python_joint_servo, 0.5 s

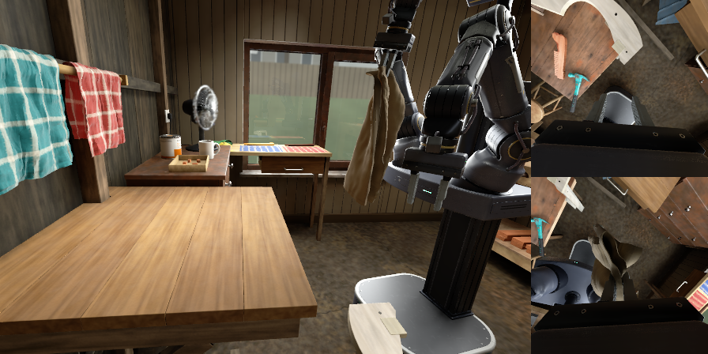R joints -14 18 48 75 -34 114 22, 338 -73 1275, 10 -15 -98, 52 -84 18, 11. L joints -33 42 -62 98 21 54 1, 466 302 949, 0 0 -100, 52 -85 0, 44. Torso joints 527. Base. Camera 970 732 1156, -25 -93 -28, -97 25 4
right.servo_j([-0.239, 0.313, 0.843, 1.311, -0.591, 1.989, 0.392])
right.gripper.move(0.011)
left.servo_j([-0.572, 0.730, -1.076, 1.702, 0.370, 0.941, 0.011])
left.gripper.move(0.044)
torso.move(0.527)
base.move(0.000, 0.000, 0.000)

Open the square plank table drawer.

right.servo_j([-0.240, 0.316, 0.842, 1.307, -0.593, 1.991, 0.390])
right.gripper.move(0.006)
left.servo_j([-0.570, 0.732, -1.074, 1.700, 0.371, 0.941, 0.011])
base.move(-0.074, 0.048, -0.143)
